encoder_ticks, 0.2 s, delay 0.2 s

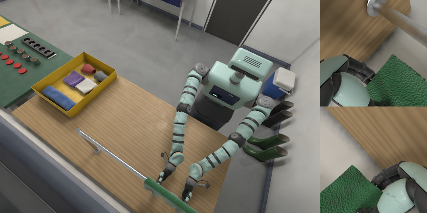R joints 98 13 -118 29 24 -37 -49, 838 -83 931, 89 -1 45, 45 -1 -89, 35, tips 13 16 104, 18 64 105, 3 64 105. L joints 97 12 -117 26 23 -35 -49, 840 81 931, 89 -1 45, -45 0 89, 36, tips 13 -15 105, 18 -63 105, 4 -64 105. Torso joints 177. Base. Camera 911 -119 1832, -48 -21 -85, -53 84 10
3158,2191,711,2374,2327,1625,1495,35,13,16,104,18,64,105,3,64,105,3151,2180,712,2346,2306,1654,1496,36,13,-15,105,18,-63,105,4,-64,105,177,0,0,2048

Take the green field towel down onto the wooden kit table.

3158,2191,711,2374,2327,1625,1495,18,14,30,102,18,54,104,3,58,104,3151,2180,712,2346,2306,1654,1496,24,13,-22,104,18,-60,105,4,-61,105,177,0,0,2048
